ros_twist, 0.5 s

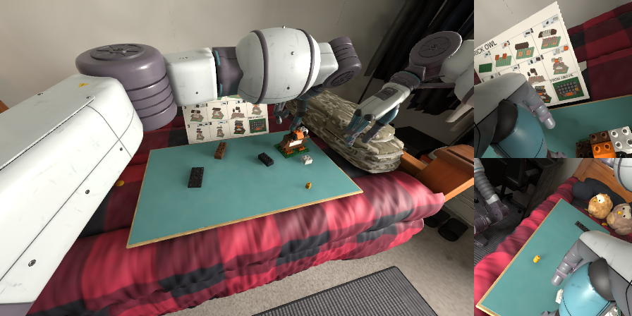R 615 -472 174, -1 -1 -100, -11 99 -1, 27, tips 21 25 153, 22 91 155, 8 54 93. L 768 -286 168, 1 -2 -100, -87 -49 0, 25, tips 22 -27 153, 22 -89 155, 9 -54 93. Camera 263 -13 480, 73 -12 -68, -16 -99 0

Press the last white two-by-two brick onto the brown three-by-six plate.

right_twist: {linear: {x: 0.089, y: 0.137, z: -0.135}, angular: {x: 0.00, y: 0.00, z: 0.00}}
right_gripper: {position: 0.027}
right_thumb: {thumb_x: 0.000, thumb_y: 0.000, thumb_z: 0.000}
right_index: {index_x: 0.000, index_y: 0.000, index_z: 0.000}
right_middle: {middle_x: 0.000, middle_y: 0.000, middle_z: 0.000}
left_twist: {linear: {x: 0.031, y: 0.230, z: -0.057}, angular: {x: 0.01, y: 0.00, z: 0.64}}
left_gripper: {position: 0.025}
left_thumb: {thumb_x: 0.000, thumb_y: 0.000, thumb_z: 0.000}
left_index: {index_x: 0.000, index_y: 0.000, index_z: 0.000}
left_middle: {middle_x: 0.000, middle_y: 0.000, middle_z: 0.000}
